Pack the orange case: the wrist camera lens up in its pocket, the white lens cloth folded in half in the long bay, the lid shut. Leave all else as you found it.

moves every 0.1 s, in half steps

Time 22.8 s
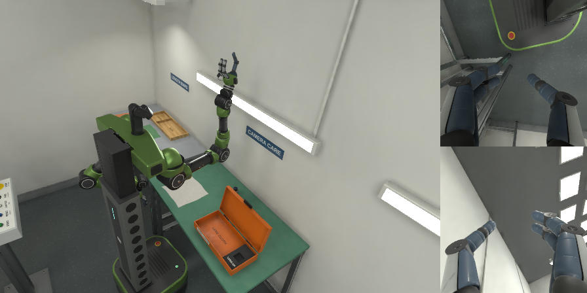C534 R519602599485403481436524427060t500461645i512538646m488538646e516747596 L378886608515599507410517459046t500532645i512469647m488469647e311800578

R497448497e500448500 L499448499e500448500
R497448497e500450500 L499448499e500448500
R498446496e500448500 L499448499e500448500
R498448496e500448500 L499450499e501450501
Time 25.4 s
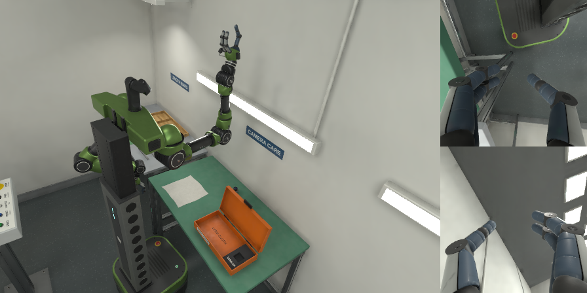C534 R519570599485403481436524427060t500461645i512538646m488538646e516714596 L378854608515599507410517459046t500532645i512469647m488469647e311766579

R498448496e500448500 L499448499e501452499
R498436496e500438500 L499438499e499446499
R498436496e500438500 L499436499e499446499
R498442496e500444500 L501444499e500450500
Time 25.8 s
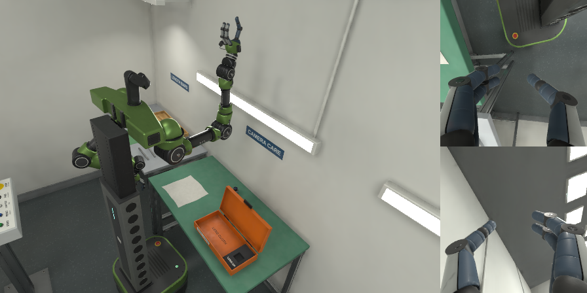C534 R519560599485403481436524427060t500461645i512538646m488538646e516704596 L378844608515599507410517459046t500532645i512469647m488469647e311757578

R497448497e500448500 L501448499e501450501
R497448497e500450500 L500448500e501450501
R497446497e500448500 L499446499e500448500
R498448496e500450500 L499448499e500450500
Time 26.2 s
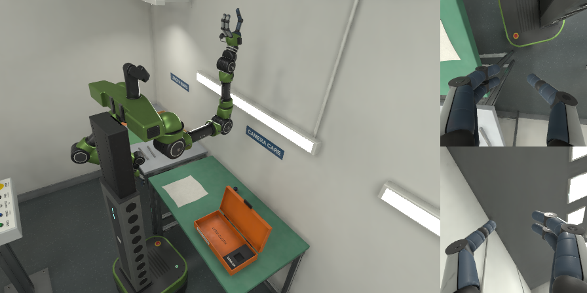C534 R519552599485403481436524427060t500461645i512538646m488538646e516696596 L378836608515599507410517460046t500532645i512469647m488469647e311749578

R498448496e500450500 L497448497e500450500
R498452496e500454500 L499452499e501452501
R498450496e500450500 L499450499e500450500
R498448496e500450500 L500450497e503450500
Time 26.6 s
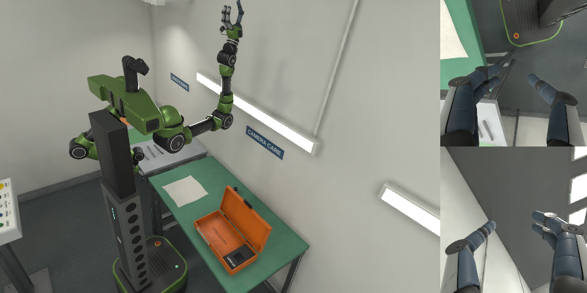C534 R519543599485403481436524427060t500461645i512538646m488538646e516687596 L378827608515599507410517460046t500532645i512469647m488469647e311740578

R498446496e500448500 L500448497e501448499
R498448496e500448500 L499448499e501448501
R497452494e500454500 L499452499e501450501
R496462496e499462499 L499462499e504454501
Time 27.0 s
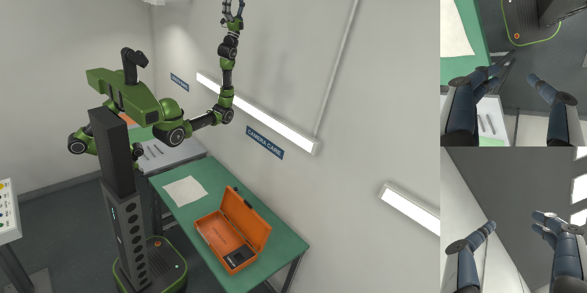C534 R519534599485403481436524427060t500461645i512538646m488538646e516679596 L378819608515599507410517460046t500532645i512469647m488469647e311731578

R497474497 L499476499e504468501
hold
hold
hold
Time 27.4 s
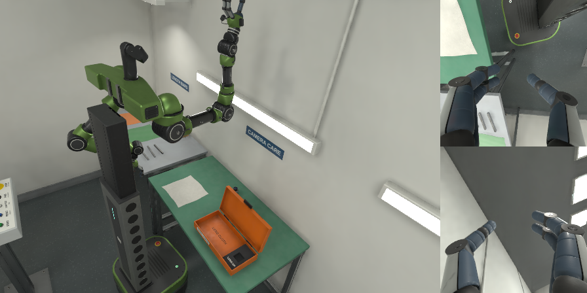C534 R519532599485403481436524427060t500461645i512538646m488538646e516676596 L378816608515599507410517460046t500532645i512469647m488469647e311727579

hold
R498502496
R499518501496502499500
R499542510490504499500 L500498497
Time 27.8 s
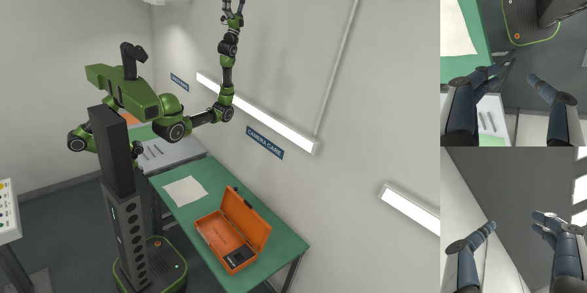C534 R519533599484403482435524427060t500461645i512538646m488538646e516676596 L378816608515599507410517459046t500532645i512469647m488469647e312727577

R501570520484508499500
R504594531479512499500
R506616541473516499500
R509632546467518500500
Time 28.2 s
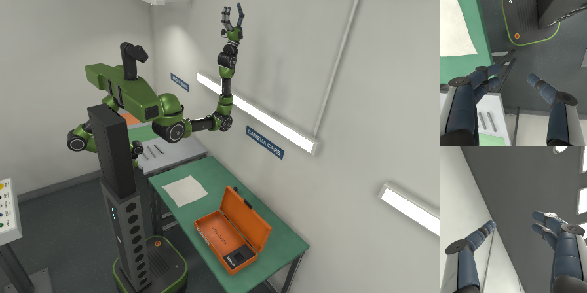C534 R520550606484401496430514430060t500461645i512538646m488538646e515690593 L378816608515599507410517459046t500532645i512469647m488469647e311727578

R509642549463518498500
R507646551462518497500
R505646551462518497500
R505648551460518499500
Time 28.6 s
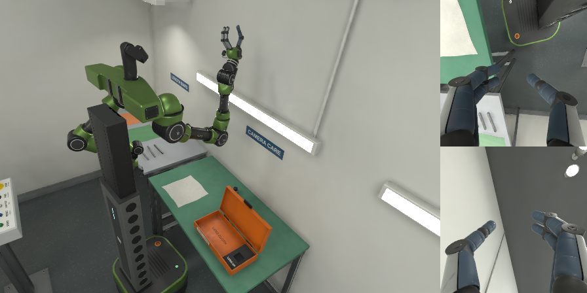C534 R522575615484403520423500436060t500461645i512538646m488538646e510711586 L378816608515599507410517459046t500532645i512469647m488469647e311727578

R503648549459518497500
R502650548459516497500
R499650545457514496500
R499650542456514497500
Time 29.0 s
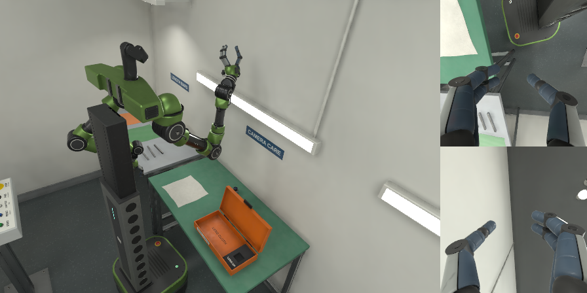C534 R522601625485412544417486445060t500461645i512538646m488538646e502729577 L378816608515599507410517459046t500532645i512469647m488469647e311727578

R496650540456514497500
R493650537455512496500
R490650534455510496500
R488652533453510495500
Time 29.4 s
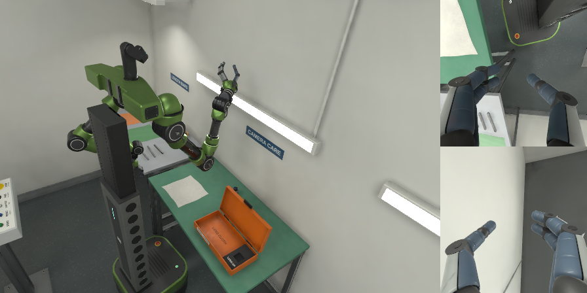C534 R521627632488427567413475457060t500461645i512538646m488538646e492742566 L378816608515599507410517459046t500532645i512469647m488469647e311727578

R488652530453510495500
R488652530453508495500
R488652527452508493500
R491654524450506495500
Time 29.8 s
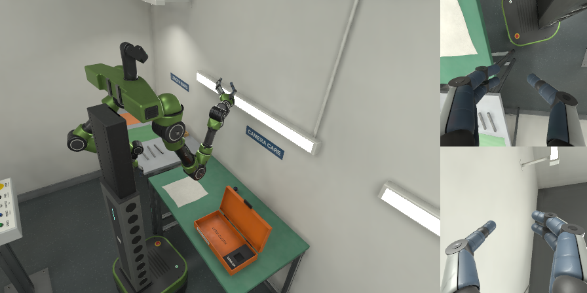C534 R519653638489448585410468469060t500461645i512538646m488538646e481751556 L378816608515599507410517459046t500532645i512469647m488469647e311727578

R491654522449506493500
R494654519450504495500
R496654519450504492500
R501654517450502492500
